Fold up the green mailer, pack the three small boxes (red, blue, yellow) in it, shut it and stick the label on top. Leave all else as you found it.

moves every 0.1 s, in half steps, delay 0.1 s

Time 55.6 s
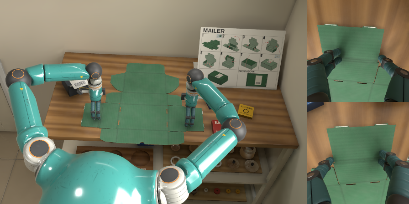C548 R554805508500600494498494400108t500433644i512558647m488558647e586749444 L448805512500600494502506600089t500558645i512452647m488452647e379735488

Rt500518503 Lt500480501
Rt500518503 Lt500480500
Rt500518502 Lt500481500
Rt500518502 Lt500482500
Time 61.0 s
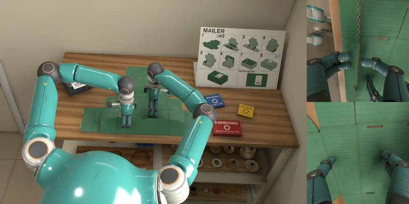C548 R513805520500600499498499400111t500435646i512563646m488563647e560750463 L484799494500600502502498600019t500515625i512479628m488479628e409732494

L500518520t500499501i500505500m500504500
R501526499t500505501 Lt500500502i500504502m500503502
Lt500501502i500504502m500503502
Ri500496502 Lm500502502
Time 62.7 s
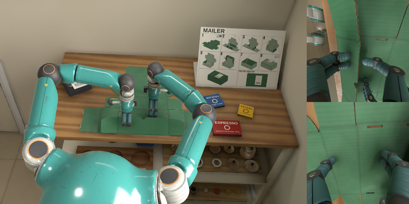C548 R513805520500600499498499400108t500438645i512563647m488563647e560750463 L484800494500600500501500600023t500518628i512479629m488479629e409732494

Rt500502501e508504497 L501486462504500501500i500502500m500501500
Rm500498500 L501490459506500500500m500501500
L501494459506500500500t500499500i500502500
Rt500501501 L501500459507500501500m500502500
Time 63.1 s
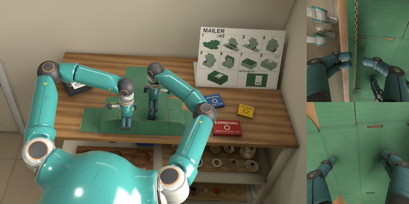C548 R513805520500600499498499400108t500438645i512563647m488563647e560749463 L484797485500600503501497600021t500518628i512480629m488479630e410727493

L501504462506500500500t500498499i500502500
L501504476503500500500t500497499i500502500m500503499
Rt500501501 Lt500497499i500503500m500503499
Rt500500501 Lt500499502i500502501m500503501
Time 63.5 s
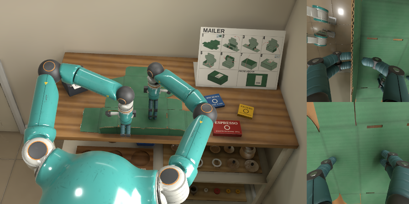C548 R513805520500600500498500400108t500438646i512563646m488563646e560749463 L484797479500600507501493600017t500516627i512482629m488482629e411726492

Lt500499502i500503501m500503501
Lt500498502i500503501m500503501
Rt500499500 Lt500497501i500504501m500504501
Rm500499501 Lt500497500i500504500m500504500
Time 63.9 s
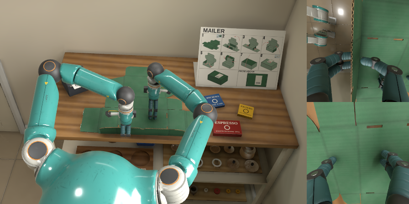C548 R513805520500600500498500400108t500438646i512563646m488563646e560749463 L484797479500600507501493600012t500513629i512485630m488485630e411726492

Lt500497500i500502500m500505500
Rt500498499 Lt500497500i500499500m500505500
Lt500497500m500499500
Lt500497500m500499500
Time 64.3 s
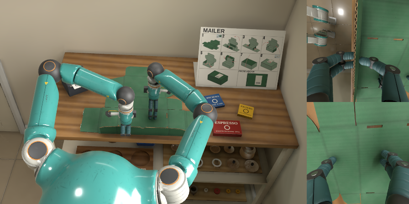C548 R513805520500600500498500400108t500437646i512563646m488563647e560749463 L484797479500600507501493600006t500510630i512486631m488489631e411726492

Ri500496502 Lt500496500m500498500
Rt500497500 Lt500496500
Lt500500499i500502499m500502499
Rt500497499 Lt500495496i500507497m500507497
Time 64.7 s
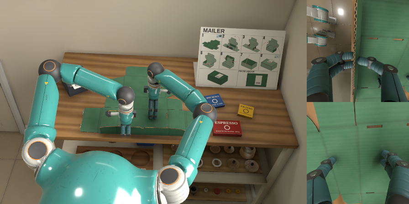C548 R513805520500600499498499400109t500437646i512563647m488562647e560749463 L484797479500600507501493600003t500506629i512486631m488487631e411726492

Rm500501500 Lt500490491i500512494m500512494
Rm500501500 Lt500486490i500513493m500514492
Li500511494
Rt500498500 Lm500513493
hold
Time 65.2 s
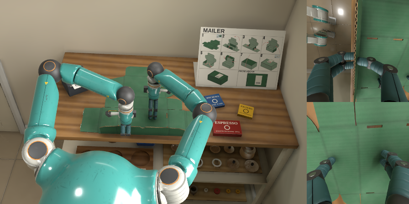C548 R513805520500600499499499400110t500435645i512563647m488562647e560749463 L484797479500600507501493600000t500506628i512490629m488490630e411726492

Ri500497501 Lt500487490
hold
R503520497t500501501i500499501
R501496487t500507502i500496501m500496501
R501476473t500514502i500491501m500491501 L501500496
R499472463t500525502i500483502m500482502 L499500472
